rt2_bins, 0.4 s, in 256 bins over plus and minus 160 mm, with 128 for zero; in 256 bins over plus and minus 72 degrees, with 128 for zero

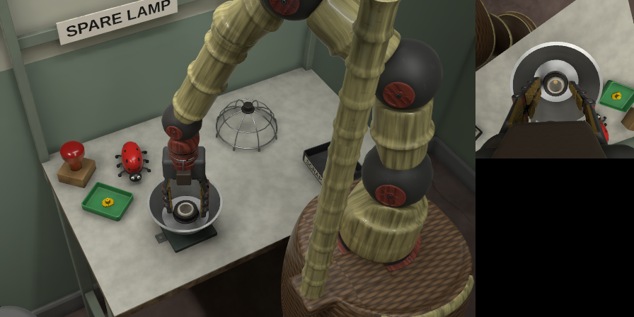R 346 300 87, 0 -1 -100, 41 91 -1, 65. Camera -504 625 1241, 60 -32 -74, -43 -90 4

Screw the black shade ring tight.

0 128 128 128 129 128 199 156
